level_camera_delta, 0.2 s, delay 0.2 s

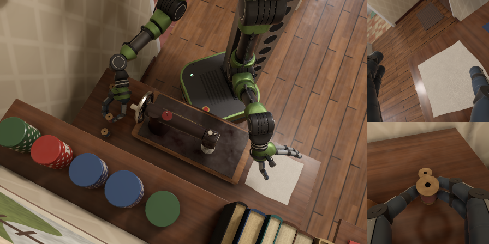R -328 1197 418, -46 53 -71, -84 0 54, 23, tips 0 -20 145, 12 20 146, -12 21 147. L 363 1093 184, 72 61 -34, -69 52 -51, 126, tips 0 75 145, 12 -74 147, -12 -74 147. Camera 1271, -1 95 31, 100 1 0

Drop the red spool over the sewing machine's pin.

R520413483500489500485t500508498i500494498m500493498 L500500500
